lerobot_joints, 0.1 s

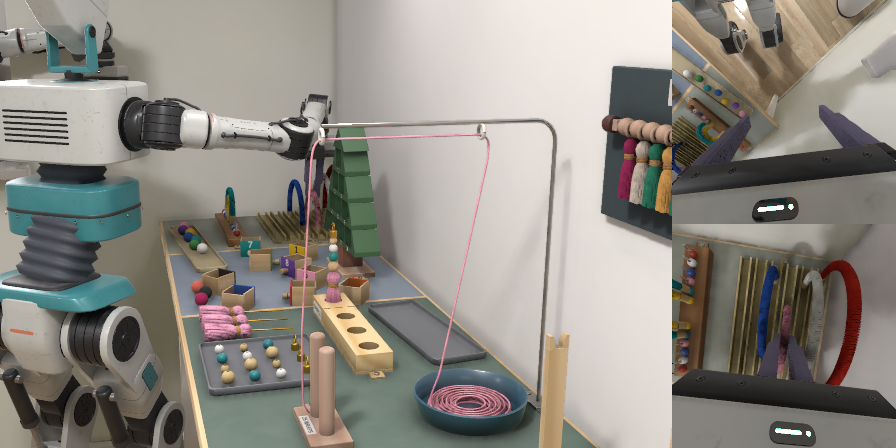R joints 76 41 -62 60 -103 86 -20, 640 -338 103, 23 16 -96, 57 -82 0, 15. L joints 127 40 -101 100 -61 98 -121, 420 180 289, 0 0 -100, 0 100 0, 128. Torso joints 333. Base. Camera -1427 -1182 548, 91 34 -23, 35 -94 0
{"right_j1.pos": 76.3, "right_j2.pos": 41.3, "right_j3.pos": -62.1, "right_j4.pos": 59.8, "right_j5.pos": -103.0, "right_j6.pos": 85.7, "right_j7.pos": -20.3, "right_grip.pos": 12, "left_j1.pos": 126.6, "left_j2.pos": 40.0, "left_j3.pos": -101.4, "left_j4.pos": 99.9, "left_j5.pos": -60.5, "left_j6.pos": 97.7, "left_j7.pos": -120.8, "left_grip.pos": 100, "t1.pos": 332.9, "forward.pos": 0.0, "left.pos": 0.0, "turn_left.pos": 0.0}

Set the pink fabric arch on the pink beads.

{"right_j1.pos": 79.6, "right_j2.pos": 41.0, "right_j3.pos": -61.7, "right_j4.pos": 59.5, "right_j5.pos": -102.6, "right_j6.pos": 89.1, "right_j7.pos": -19.9, "right_grip.pos": 7, "left_j1.pos": 126.6, "left_j2.pos": 40.0, "left_j3.pos": -101.4, "left_j4.pos": 99.9, "left_j5.pos": -60.5, "left_j6.pos": 97.7, "left_j7.pos": -120.8, "left_grip.pos": 100, "t1.pos": 333.0, "forward.pos": -0.1, "left.pos": 0.0, "turn_left.pos": 0.0}
